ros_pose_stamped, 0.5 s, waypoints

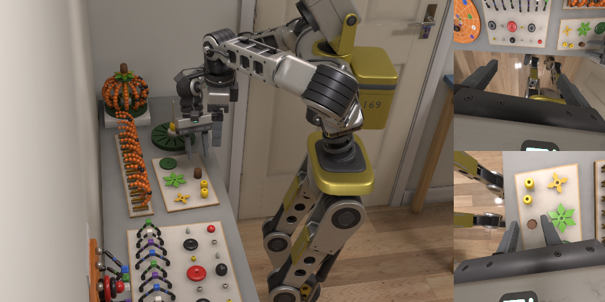R 377 -73 97, -16 42 -89, 94 35 0, 41. L 336 224 408, 0 0 -100, 0 -100 0, 110. Base. Camera 373 1330 1160, -5 -80 -60, -100 2 5
right_pose: {position: {x: 0.3774, y: -0.0735, z: 0.0974}, orientation: {x: -0.553, y: -0.801, z: -0.132, w: 0.189}}
right_gripper: {position: 0.0408}
left_pose: {position: {x: 0.3360, y: 0.2245, z: 0.4079}, orientation: {x: -1.000, y: -0.001, z: 0.000, w: 0.000}}
left_gripper: {position: 0.1100}
base: {forward: 0.0000, left: 0.0000, turn_left: 0.000}

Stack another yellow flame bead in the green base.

right_pose: {position: {x: 0.3576, y: -0.0202, z: 0.0696}, orientation: {x: -0.552, y: -0.798, z: -0.137, w: 0.199}}
left_pose: {position: {x: 0.3360, y: 0.2245, z: 0.4078}, orientation: {x: -1.000, y: -0.001, z: 0.000, w: 0.000}}
